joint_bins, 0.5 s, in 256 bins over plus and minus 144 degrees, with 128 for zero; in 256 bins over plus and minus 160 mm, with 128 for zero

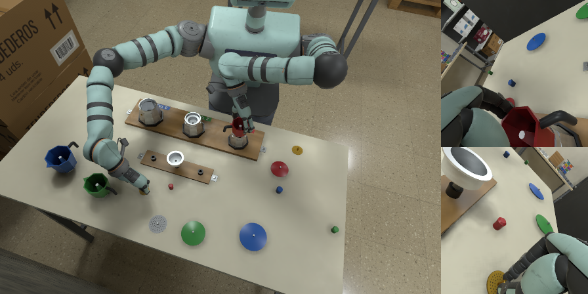R joints 95 71 -95 70 -55 62 95, 616 -304 8, 0 0 -100, 39 92 0, 0, tips 13 29 105, 14 45 106, 5 36 62. L joints 129 27 -87 118 -132 129 -71, 373 -8 105, 0 1 -100, -75 -66 0, 51, tips 13 -8 105, 17 -71 105, 3 -72 105. Torso joints 166. Base. Camera 946 -39 821, -55 -3 -83, -12 99 4

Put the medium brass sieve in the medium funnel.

132 132 128 135 126 131 129 0 128 128 128 128 128 128 128 129 127 122 142 130 143 119 102 103 174 126 162 138 128 104 133 127 113 131 130 128 128 128
